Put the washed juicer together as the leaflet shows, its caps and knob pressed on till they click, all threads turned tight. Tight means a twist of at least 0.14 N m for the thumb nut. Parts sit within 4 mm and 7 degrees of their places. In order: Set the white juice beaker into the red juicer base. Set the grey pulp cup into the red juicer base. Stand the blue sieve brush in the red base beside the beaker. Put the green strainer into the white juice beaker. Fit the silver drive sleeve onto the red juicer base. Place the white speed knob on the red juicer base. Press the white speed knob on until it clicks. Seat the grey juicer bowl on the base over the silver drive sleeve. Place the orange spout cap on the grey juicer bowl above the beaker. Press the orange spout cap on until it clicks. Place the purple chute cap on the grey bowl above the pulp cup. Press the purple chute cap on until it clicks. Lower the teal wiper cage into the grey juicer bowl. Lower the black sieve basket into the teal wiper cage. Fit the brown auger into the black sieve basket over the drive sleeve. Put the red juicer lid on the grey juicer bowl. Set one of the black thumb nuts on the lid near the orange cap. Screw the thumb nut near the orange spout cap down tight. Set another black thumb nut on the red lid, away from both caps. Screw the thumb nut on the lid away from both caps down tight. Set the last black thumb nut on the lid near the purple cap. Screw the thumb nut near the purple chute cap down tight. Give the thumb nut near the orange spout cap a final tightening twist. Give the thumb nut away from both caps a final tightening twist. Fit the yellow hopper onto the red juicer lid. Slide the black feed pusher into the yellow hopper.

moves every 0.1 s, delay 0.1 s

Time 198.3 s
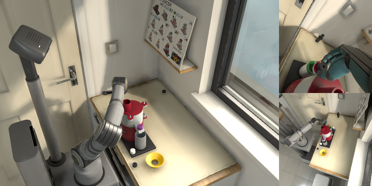C538 R474735532500600500499500600019t511523604i518556605m503555605e472689428

R499500501
Rt504512497
hold
hold
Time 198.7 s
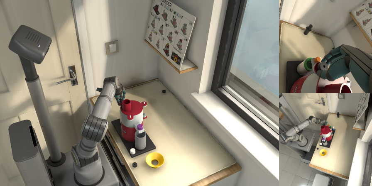C538 R474736533500600500534500594020t512523604i518556605m503556605e460683429

R499499501500499500500t502506498i500496499m500498499
R499499501500496500500t499500500i500500501m500500501
R500499500500487500500t500499500i500501500m500501500
R500498500500475500500t500499500i500502500m500502500
R501498499500459500500t501498500i500503500m500503500
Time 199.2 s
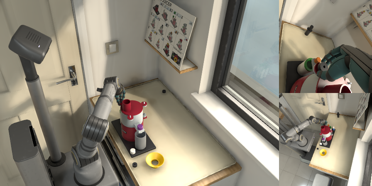C538 R474736533500600500530500596022t511522604i518556605m503556605e461684429

R501498499500446500500i500502500
R502500499500439500500t500499500i500501500
R502502500500436500500t500499500
R501502501500436500500t501499500i500501500m500501500
